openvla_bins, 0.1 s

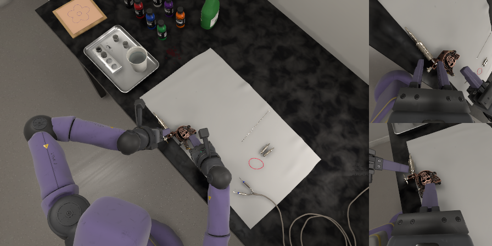R 28 51 1021, -37 -54 75, 90 -42 15, 0. L -72 26 1041, 44 -15 89, 90 2 -44, 28. Camera 1034, 1 -33 -94

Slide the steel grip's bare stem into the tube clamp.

128 128 128 128 128 128 1 129 127 128 124 120 117 104
